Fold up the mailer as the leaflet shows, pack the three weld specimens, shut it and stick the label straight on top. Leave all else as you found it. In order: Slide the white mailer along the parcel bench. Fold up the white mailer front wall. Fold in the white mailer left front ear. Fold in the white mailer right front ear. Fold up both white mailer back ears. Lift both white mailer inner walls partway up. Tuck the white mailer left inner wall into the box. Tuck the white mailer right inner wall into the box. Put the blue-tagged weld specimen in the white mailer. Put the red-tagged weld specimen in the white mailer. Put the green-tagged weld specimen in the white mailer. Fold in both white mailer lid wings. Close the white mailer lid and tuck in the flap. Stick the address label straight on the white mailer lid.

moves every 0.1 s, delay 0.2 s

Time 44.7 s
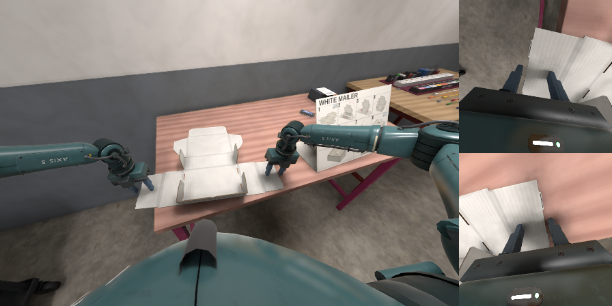C545 R548629350490600499598510515050e606549304 L420631329509600500598491516050e383538274 E492545

R491501499 L506500501
R492498499500499502500 L504497501500500499500
R493494499500499504500 L504494501500500497500
R493488499499500506500 L506488501501500495500
R492483499499500508500 L507483501502501493500
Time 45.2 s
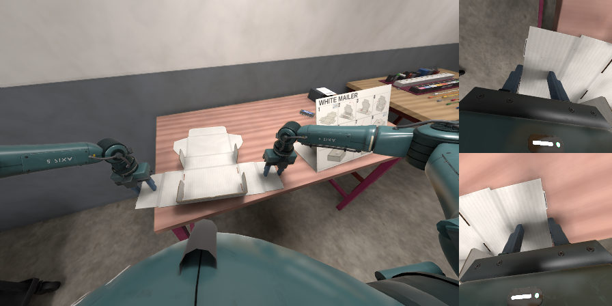C545 R546629350491600499598509515050e605550304 L422631329509600500598491516051e383538275 E492545

R489479498499499510500 L510479502502501491500
R486477498499499511500e506493496 L514477503502500489500
R482477497499500510500 L518477503502500490500
R479479497499500509500 L521479503502501491500
R483485497499499508500 L517486503501501492500
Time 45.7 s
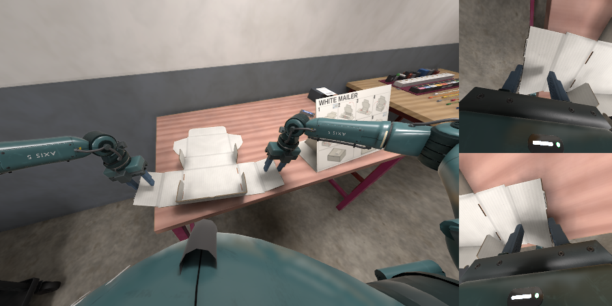C545 R545622350482598498597519515050e609547302 L423623329518598501597482516051e380536270 E492545

R492494499499499506500 L508495501501500494500
R507503501 L492503499501500496500
R521510503499500504500 L479510497501500496500
R524522504499500505500 L476522497501500495500
R519531503500500505500 L481531497501500495500
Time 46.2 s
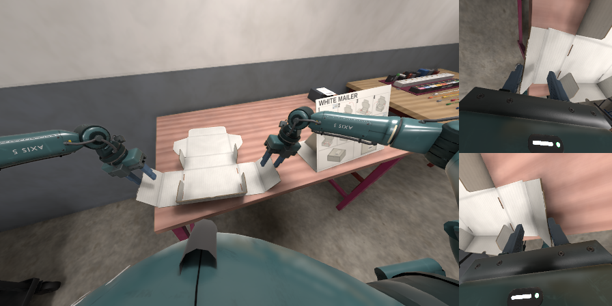C545 R541614349471596496594529515050e610546300 L427616330529596503595471515050e378535267 E492545

R505526501499500507500 L494526499501500494500
R493512499499500508500 L506512501501500492500
R485498498499500509500 L514498503501500491500
R482488497499500508500 L518489503501500492500
R480479497499500505500 L520479503501500495500
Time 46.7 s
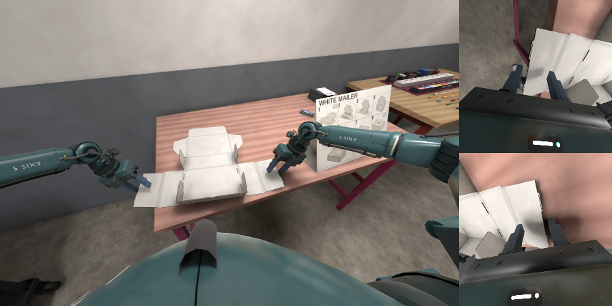C545 R547626350460591495590540514050e613552297 L421627329540592505590460515050e376543264 E492545

R473473496 L528473504
R466471495500499503500 L534471505e503486508
R467470495e493487510 L533470505e504485510
R464467494500500500500e489485513 L536468505e507485512
R461469493500500499500 L539470505500500500500
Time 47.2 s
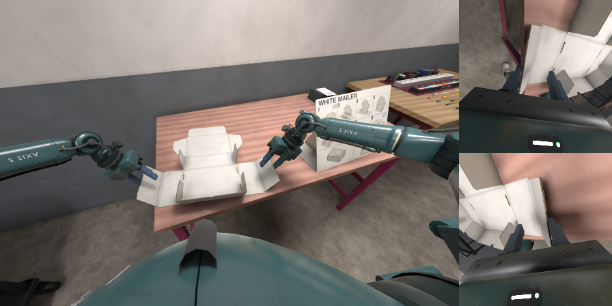C545 R537614349454588494587547514050e612549298 L431615331546589506588454514050e377539265 E492545

R458476493500500499500 L542476506500500502500
R456482494500500498500 L544482507500500502500
R454490493500500498500 L545490507500500502500
R455497493500500498500 L545497507500500502500
R459504494500500498500 L542504506
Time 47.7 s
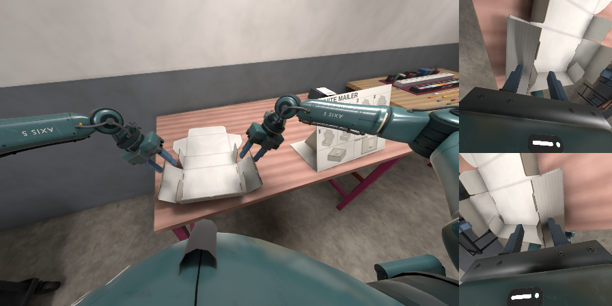C545 R518600346455589494588545514050e602543307 L450601334544590506589456514050e384531275 E492545

R466509495 L535508505499500501500e525498523
R478508497501500499500 L521508503
R493503499 L507503501500500501500
R513494502501500498500 L486495498500500503500
R528488504500500496500 L472488496499500505500
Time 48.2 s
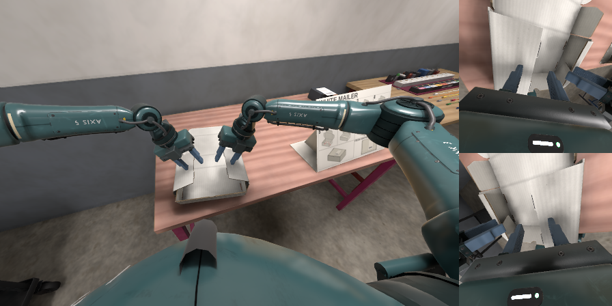C545 R496601342459591494590541514050e587543315 L472602337540591505590459515050e396529287 E492545

R521490503500500496500 L479490497
R507497501 L493497499
hold
hold
R522501504501500497500 L478500497500500504500
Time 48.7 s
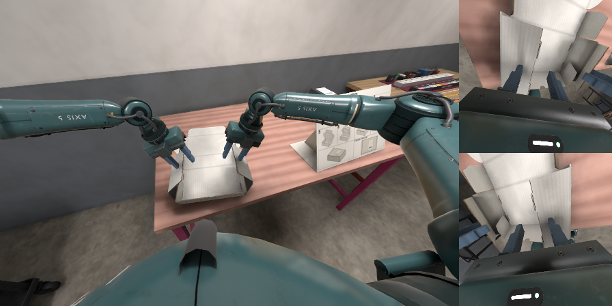C545 R503597343464593495592536514050e591540314 L464599336536593504592464515050e393526284 E492545

R543502507501500493500e521491490 L457501494499500508500
R550508507502500490500 L450508493499500510500
R548514507502500489514 L451515493498500511514
R542511507501500489500 L457511494498500511500
R533500506501501489540 L466500495498500511500e496491493
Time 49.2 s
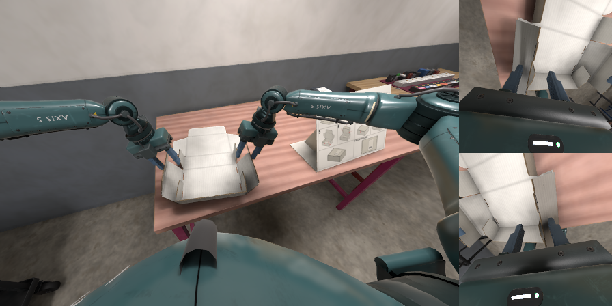C545 R518598346473596497595527515050e598538310 L450600334527596503595473515050e388525279 E492545

R514479502501505493539 L482482498499500507500e500486496
R495465498499511497500 L497469504500500503471e503483498
R475474495497524498500 L510475517e513489512
R462491493496536498500 L518489530499500501500
R457502493496541498500 L521501536499500502500
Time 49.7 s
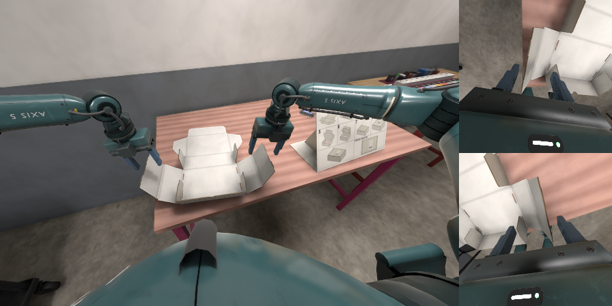C545 R531595347487599499599513509084e601533308 L435597332513599501598487516064e385521274 E492545

R457505492496542498500 L521506536500500502486
R456508491495542499500 L519510536503500502500
R456514492494542501500 L516515536505500503500
R457523493494541503500e467508510 L511523536509500506500
R458529493494538504500 L507528533512499507500
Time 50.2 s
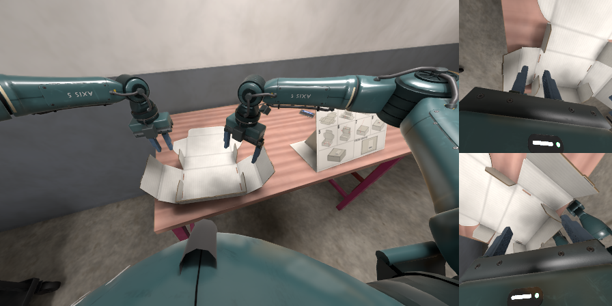C545 R508593343490599499577507437100e583531317 L446595351509600501598491516030e401522290 E492545

R461528494495534505500 L504527528512499506500
R467525495496528505500 L503522523510500505500
R481515497497517503500 L502513514507500503500
R494504499
hold
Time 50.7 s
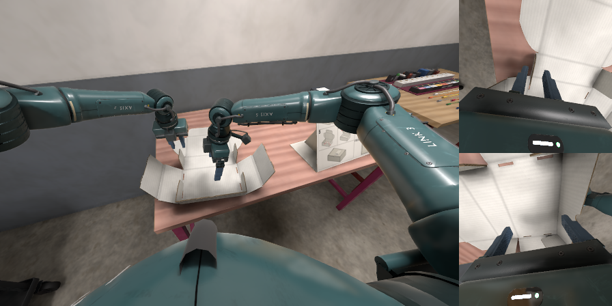C545 R487605339482598497525502403100e567538320 L450607366499599517599498516030e413529298 E492545

hold
hold
hold
R499521501 L497509501500500500497
R497542502 L495518501
